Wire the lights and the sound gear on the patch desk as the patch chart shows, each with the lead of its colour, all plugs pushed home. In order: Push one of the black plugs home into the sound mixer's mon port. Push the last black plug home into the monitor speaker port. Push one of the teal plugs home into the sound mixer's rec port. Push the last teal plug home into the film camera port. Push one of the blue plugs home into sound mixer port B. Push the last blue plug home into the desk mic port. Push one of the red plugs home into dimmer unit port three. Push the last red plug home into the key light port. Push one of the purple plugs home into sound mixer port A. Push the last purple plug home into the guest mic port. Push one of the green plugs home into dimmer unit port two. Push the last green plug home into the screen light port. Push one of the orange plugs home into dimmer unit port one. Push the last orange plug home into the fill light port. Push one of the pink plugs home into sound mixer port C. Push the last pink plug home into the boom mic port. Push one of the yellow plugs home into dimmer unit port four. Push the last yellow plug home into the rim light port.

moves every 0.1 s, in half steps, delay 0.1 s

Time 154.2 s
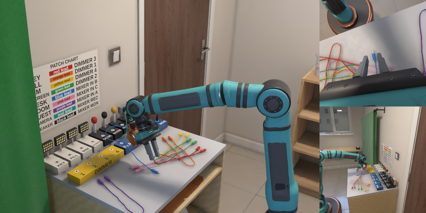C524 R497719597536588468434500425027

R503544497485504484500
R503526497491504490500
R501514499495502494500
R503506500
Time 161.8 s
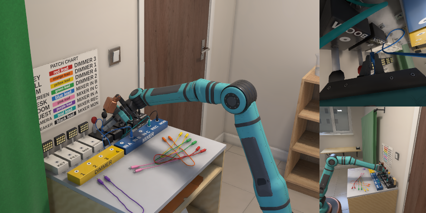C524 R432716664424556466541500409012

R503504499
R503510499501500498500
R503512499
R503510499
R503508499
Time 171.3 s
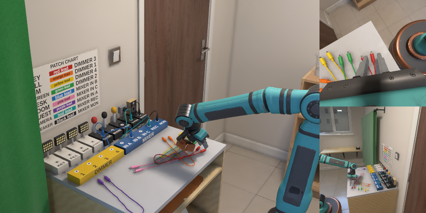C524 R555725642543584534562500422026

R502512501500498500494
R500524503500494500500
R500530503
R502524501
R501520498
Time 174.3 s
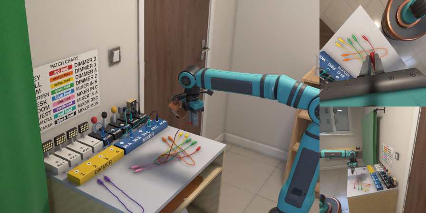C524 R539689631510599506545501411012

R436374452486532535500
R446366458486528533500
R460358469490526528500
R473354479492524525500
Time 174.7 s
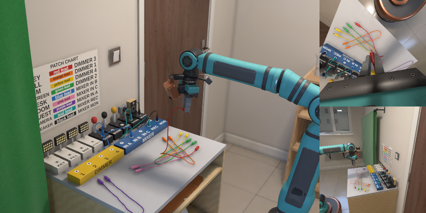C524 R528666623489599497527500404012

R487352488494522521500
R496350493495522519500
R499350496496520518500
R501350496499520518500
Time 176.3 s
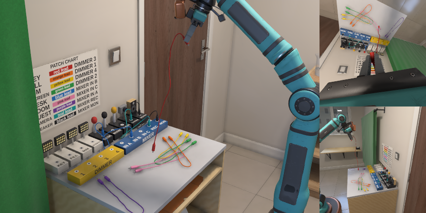C524 R526593622459591503494500400012

hold
hold
hold
hold
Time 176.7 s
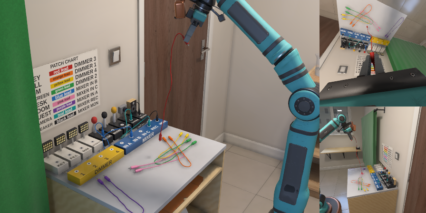C524 R526593622460591503494500400012

hold
hold
hold
hold
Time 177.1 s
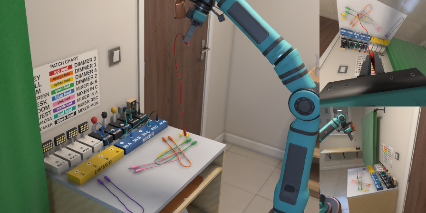C524 R526593622460591503494500400012

hold
hold
hold
hold
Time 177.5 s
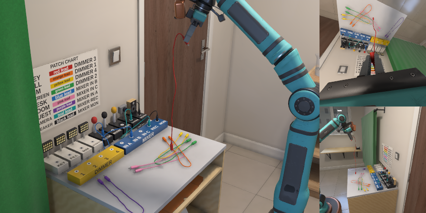C524 R526593622460591503494500400012

hold
hold
hold
hold
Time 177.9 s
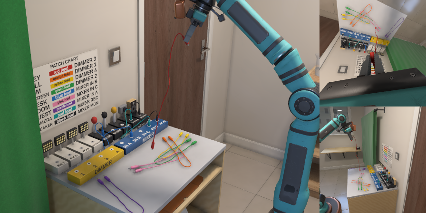C524 R526593622460591503494500400012

hold
hold
hold
hold
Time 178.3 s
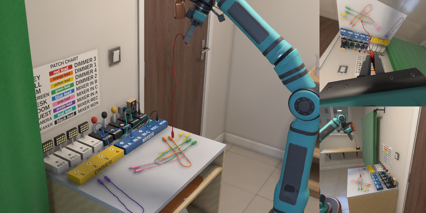C524 R526593622460591503494500400012

hold
hold
hold
hold
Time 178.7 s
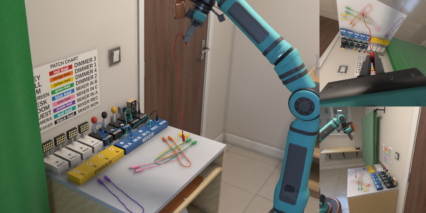C524 R526593622460591503494500400012

hold
hold
hold
hold
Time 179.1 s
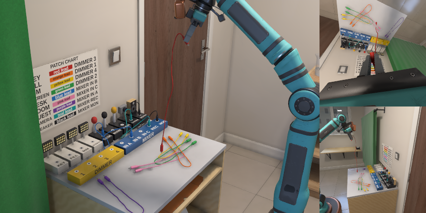C524 R526593622460591503494500400012

hold
hold
hold
hold
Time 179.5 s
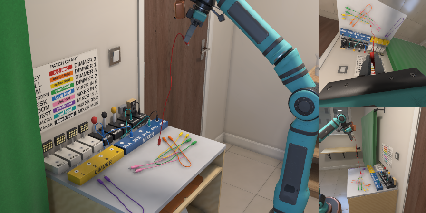C524 R526593622460591503494500400012

hold
hold
hold
hold
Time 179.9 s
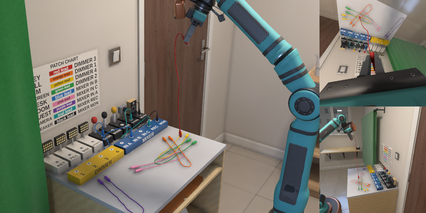C524 R526593622460591503494500400012

hold
hold
hold
hold
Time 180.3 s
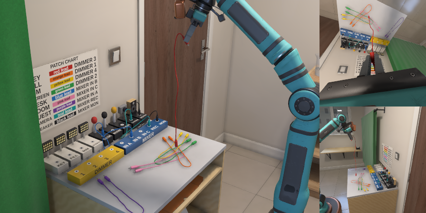C524 R526593622460591503494500400012

hold
hold
hold
hold
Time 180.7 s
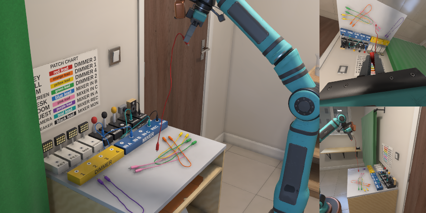C524 R526593622460591503494500400012

hold
R500502476
R499506452
R495512418
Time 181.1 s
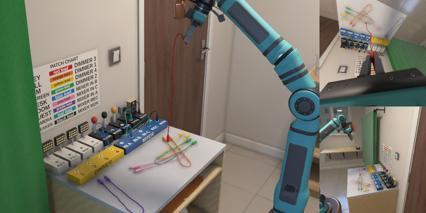C524 R525594620460591503494500400012

R492516398
R491518392
R491516400
R495512420
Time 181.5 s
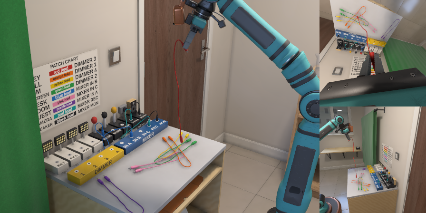C524 R524597605460592503494501400012

R496508440
R498506464
hold
hold
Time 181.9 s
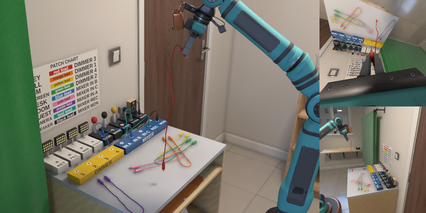C524 R523598596460591503494500400012

R504496498
hold
hold
hold
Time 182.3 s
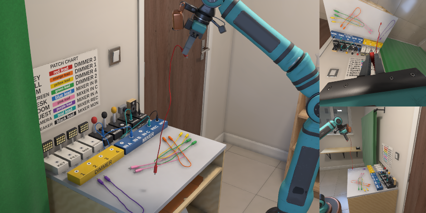C524 R523598596460591503494500400012

hold
hold
hold
hold
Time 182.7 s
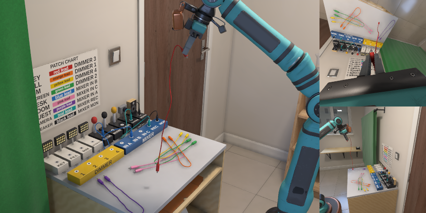C524 R523598596460591503494500400012

hold
hold
hold
hold
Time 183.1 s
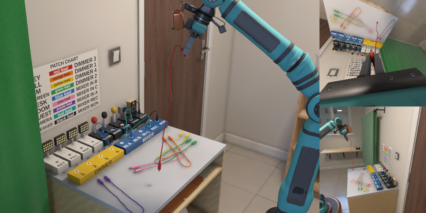C524 R523598596460591503494500400012

hold
hold
hold
hold
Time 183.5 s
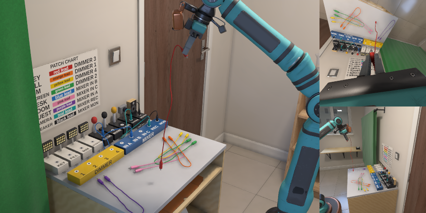C524 R523598596460591503494500400012

hold
hold
hold
hold
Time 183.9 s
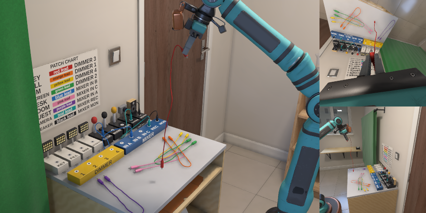C524 R523598596460591503494500400012

hold
hold
hold
hold
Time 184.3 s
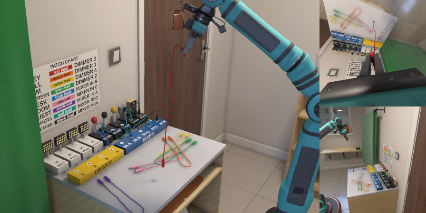C524 R523598596460591503494500400012

hold
hold
hold
hold
